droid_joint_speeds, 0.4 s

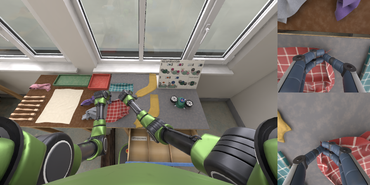R joints -39 23 62 -35 -65 -116, 552 92 782, -1 1 -100, -96 26 2, 0, tips 0 -7 145, 12 3 146, -12 3 147. L joints 10 4 88 10 -55 164, 554 287 782, -2 0 -100, 100 -6 -2, 0, tips 0 5 141, 12 -7 144, -12 -7 144. Torso joints 658. Base. Head 0 57. Camera 104 2 1651, 54 0 -84, 0 -100 0

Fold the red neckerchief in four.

[0.00, -0.01, 0.07, 0.02, -0.05, -0.04, 1.00, 0.000, 0.000, 0.000, 0.000, 0.000, 0.000, 0.000, 0.000, 0.000, 0.00, 0.00, 0.06, -0.01, -0.06, 0.01, 1.00, 0.000, 0.000, 0.000, 0.000, 0.000, 0.000, 0.000, 0.000, 0.000, 0.000, 0.000, 0.000, 0.000, 0.00, 0.00]
